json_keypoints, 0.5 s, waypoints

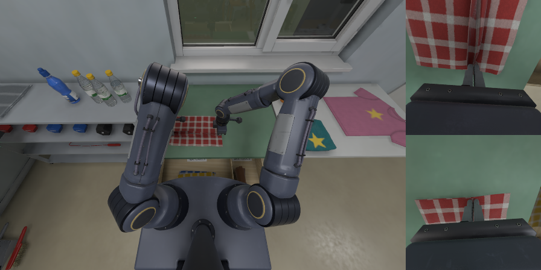R 455 -100 776, 1 0 -100, -100 0 -1, 2. L 450 186 784, 7 -1 -100, -100 0 -7, 2. Base. Head 0 60. Camera 40 0 1481, 50 0 -87, 0 -100 0
{"right": {"points": [454.5, -99.8, 896.4, 466.4, -99.7, 776.5, 443.9, -99.6, 776.4]}, "left": {"points": [441.4, 186.6, 904.1, 438.9, 186.0, 783.6, 461.3, 185.9, 785.2]}, "base": [0.0, 0.0, 0.000], "head": [0.000, 1.050]}

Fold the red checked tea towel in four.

{"right": {"points": [451.4, -102.0, 893.2, 469.3, -101.7, 773.2, 433.4, -101.6, 773.2]}, "left": {"points": [434.8, 187.8, 903.9, 422.1, 187.3, 782.7, 464.5, 187.3, 785.7]}, "base": [-0.2, 0.0, 0.000]}
